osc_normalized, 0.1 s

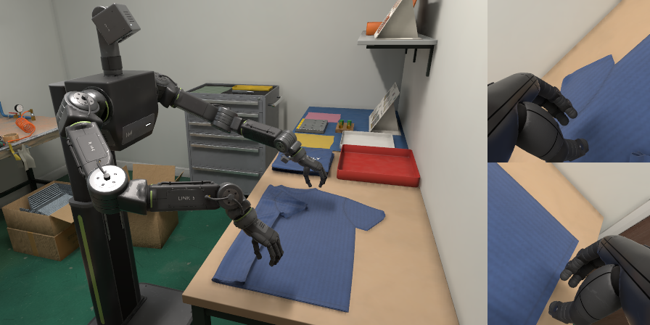R 647 -257 903, 0 0 -100, 100 0 0, 26, tips 13 20 105, 18 59 105, 4 59 105, -11 59 102, -23 61 92. L 713 229 905, 15 0 -99, -99 1 -15, 25, tips 13 -20 105, 17 -58 105, 3 -58 105, -10 -59 102, -23 -60 92. Base. Camera 848 -1034 1496, -29 88 -37, 95 31 -2

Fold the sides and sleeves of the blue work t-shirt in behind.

[0.003, -0.001, -0.003, 0.000, 0.000, 0.000, 0.36, 0.000, 0.000, 0.000, 0.000, 0.000, 0.000, 0.000, 0.000, 0.000, 0.000, 0.000, 0.000, 0.000, 0.000, 0.000, 0.002, -0.002, -0.002, 0.000, 0.000, 0.000, 0.37, 0.000, 0.000, 0.000, 0.000, 0.000, 0.000, 0.000, 0.000, 0.000, 0.000, 0.000, 0.000, 0.000, 0.000, 0.000, 0.080, 0.015, 0.000]
